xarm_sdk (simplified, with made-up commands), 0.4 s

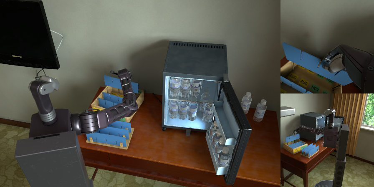R 648 -396 206, 27 25 -93, 80 -59 7, 0, tips 12 32 104, 20 43 105, 4 43 105, -9 36 47, -18 35 42. Base. Camera -886 -264 1425, 74 -12 -66, -19 -98 -3
arm.set_servo_cartesian([647.9, -395.8, 205.5, 175.5, -21.1, 55.3])
arm.set_gripper_position(0)
arm.move_thumb(11.7, 32.1, 103.7)
arm.move_index(19.9, 43.1, 105.2)
arm.move_middle(4.4, 43.5, 105.0)
arm.move_ring(-8.7, 35.9, 47.2)
arm.move_little(-18.4, 35.4, 42.4)
base.move(0.0, 0.0, 0.0)

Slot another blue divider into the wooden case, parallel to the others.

arm.set_servo_cartesian([652.9, -399.3, 189.7, 175.2, -21.3, 54.0])
arm.set_gripper_position(5)
arm.move_thumb(12.9, 42.8, 99.9)
arm.move_index(18.4, 38.2, 103.0)
arm.move_middle(4.3, 38.1, 102.4)
arm.move_ring(-9.0, 35.3, 47.2)
arm.move_little(-18.0, 35.5, 42.2)
base.move(0.1, -0.2, 0.0)
